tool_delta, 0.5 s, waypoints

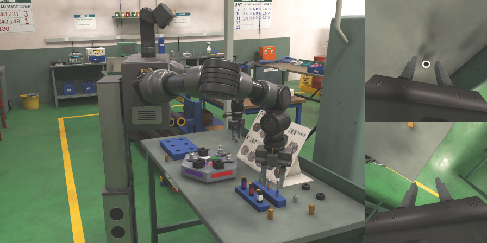R 283 518 1069, 0 100 0, 93 0 -36, 44. L 324 717 2142, 0 100 0, 72 0 70, 44. Base. Camera 751, -1 27 96, 100 2 0

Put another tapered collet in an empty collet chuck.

R500500500500500500500 L500500500500500500462 B500500500
